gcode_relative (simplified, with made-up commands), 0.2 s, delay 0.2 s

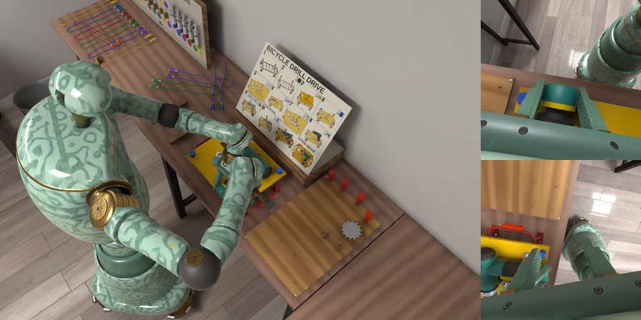R 406 -299 227, 0 0 -100, -78 -62 0, 61. L 385 -146 105, -47 -35 -81, -26 93 -26, 46. Base. Camera 161 -829 1349, 22 52 -83, 92 -40 0

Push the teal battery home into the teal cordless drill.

T2 G91 G1 X6.9 Y2.0 Z0.5 A0.0 B0.0 C0.0 S35.8
